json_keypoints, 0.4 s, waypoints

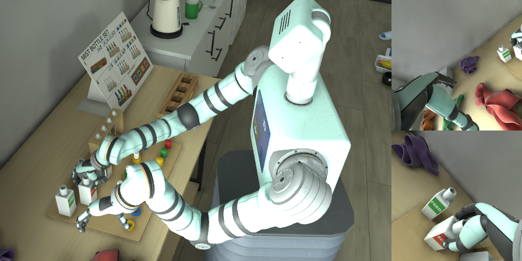R 570 -95 890, 0 0 -100, 95 -30 0, 38, tips 13 13 104, 20 64 105, 5 64 105. L 455 215 1103, 0 0 -100, -100 0 0, 81, tips 13 10 103, 18 -89 104, 3 -89 105. Base. Camera 318 801 1926, -7 -75 -66, -100 2 7
{"right": {"points": [569.9, -94.8, 1009.6, 542.2, -86.5, 889.6, 597.7, -103.7, 889.7], "thumb": [12.8, 13.0, 104.3], "index": [19.9, 63.6, 105.2], "middle": [5.3, 63.9, 104.9]}, "left": {"points": [455.0, 215.0, 1223.2, 404.4, 215.1, 1103.3, 505.0, 215.1, 1103.1], "thumb": [12.8, 10.3, 103.3], "index": [17.8, -89.0, 104.3], "middle": [3.5, -89.5, 105.3]}, "base": [0.0, 0.0, 0.000]}

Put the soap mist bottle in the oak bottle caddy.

{"right": {"points": [570.0, -95.1, 1063.4, 549.7, -89.1, 943.4, 590.2, -101.7, 943.5], "thumb": [13.8, 30.4, 101.2], "index": [18.9, 55.1, 104.2], "middle": [5.3, 54.8, 103.0]}, "left": {"points": [455.0, 215.1, 1223.2, 404.3, 215.3, 1103.4, 504.9, 215.3, 1103.1]}, "base": [0.0, 0.2, 0.000]}
